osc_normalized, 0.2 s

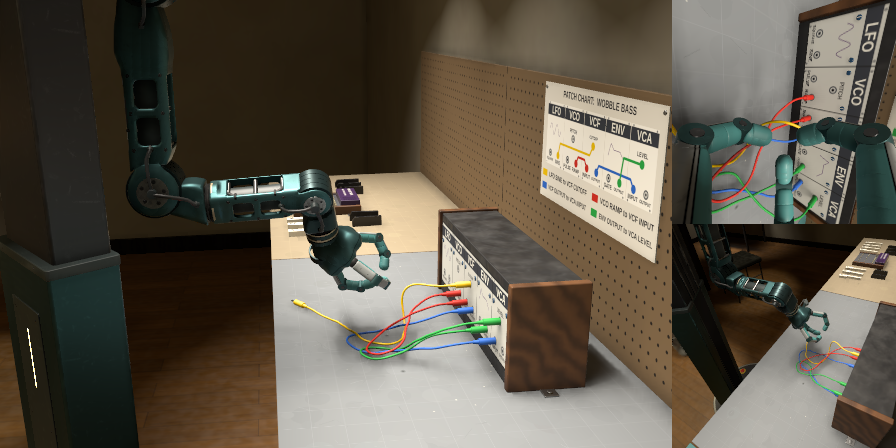R 425 -165 103, 73 -29 -62, 27 -71 65, 29, tips 0 -22 136, 20 11 136, -20 11 137. Base. Camera -482 -1096 576, 62 73 -27, 76 -65 -2

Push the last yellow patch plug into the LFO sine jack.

[-0.122, 0.205, -0.029, -0.122, 0.088, 0.328, 0.61, 0.000, 0.000, 0.000, 0.000, 0.000, 0.000, 0.000, 0.000, 0.000, 0.000, 0.000, 0.000]
